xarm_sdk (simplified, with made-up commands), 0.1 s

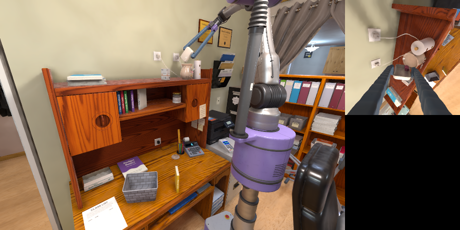R 767 126 1089, 28 63 -72, -73 -34 -59, 88. Camera -546 785 957, 89 -34 -31, -35 -94 1
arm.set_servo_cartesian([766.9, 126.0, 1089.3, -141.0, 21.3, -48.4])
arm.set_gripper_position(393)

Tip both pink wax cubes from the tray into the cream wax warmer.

arm.set_servo_cartesian([773.3, 118.4, 1086.4, -141.7, 27.4, -51.7])
arm.set_gripper_position(345)
